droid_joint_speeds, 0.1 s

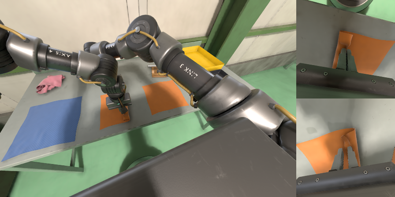R joints 105 -14 -127 59 -68 31 -11, 592 -9 41, -1 -11 -99, -10 -99 11, 13. L joints 112 -5 -119 105 -55 14 -167, 439 -3 42, 0 0 -100, 9 100 0, 2. Torso joints 634. Base. Head -22 52. Camera 120 -28 523, 57 -23 -79, -37 -93 0

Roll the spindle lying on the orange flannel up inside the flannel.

[-0.21, -0.04, 0.52, -0.39, -0.49, -0.42, -0.38, 0.86, 0.02, 0.01, 0.02, 0.03, 0.00, 0.00, 0.02, 1.00, -0.007, 0.000, 0.000, 0.00, 0.00, 0.00]
